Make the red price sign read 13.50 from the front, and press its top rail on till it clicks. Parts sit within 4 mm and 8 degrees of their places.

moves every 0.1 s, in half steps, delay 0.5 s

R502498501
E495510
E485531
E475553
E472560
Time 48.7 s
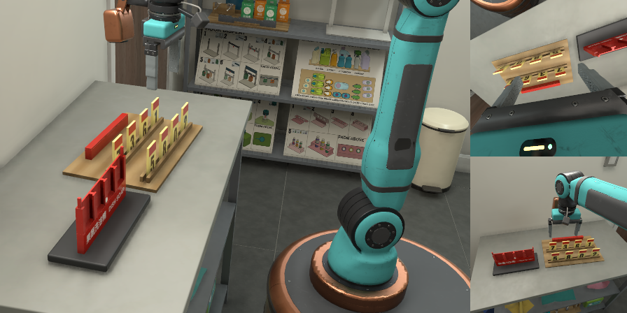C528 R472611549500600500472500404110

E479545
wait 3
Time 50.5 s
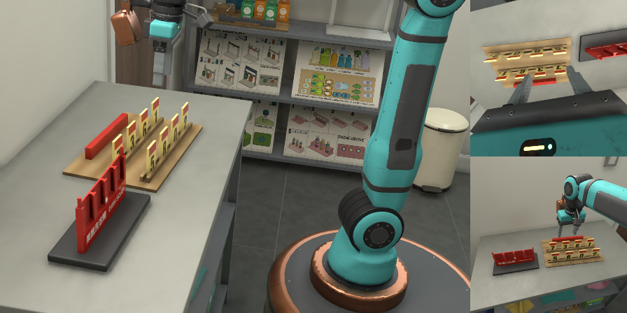C528 R470613556493600495493495400058

R491516547492458515500
R491514548493458515500
R493514547492458516500
R494516546491458515500
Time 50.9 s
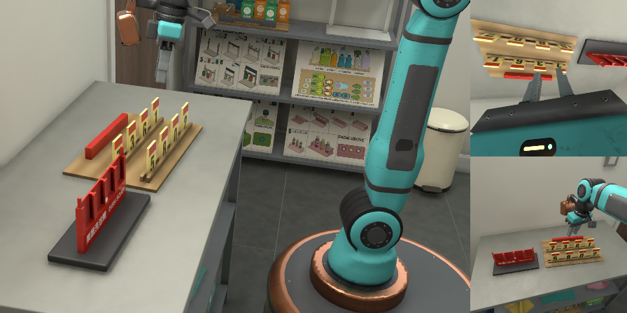C528 R468616564486598487520490402030

R494516547491458516500
R494516546493458515500
R494514548492458514500
R495516546491458513500
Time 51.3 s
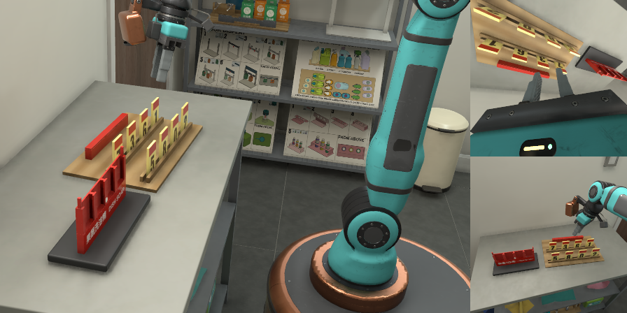C528 R466619572482596478545488411030

R495516545492458514500
R494518545492458515500
R494516545492458516500
R494518545491458516500
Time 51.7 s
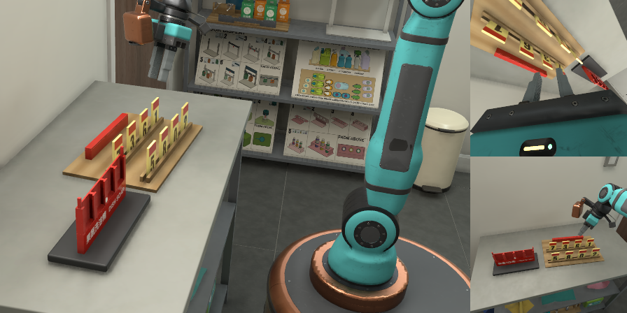C528 R465623581481593468567489427030

R494520545492458514500
R496522546493462512500
R496526547494466511500
R496534550496478508500
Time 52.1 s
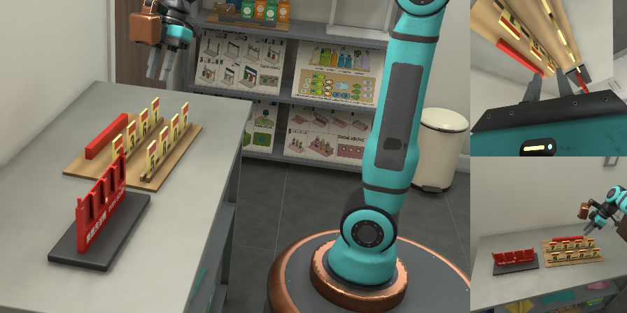C528 R463626589482589459585493447030

R494542552
R495546538
R499542521
R501526506
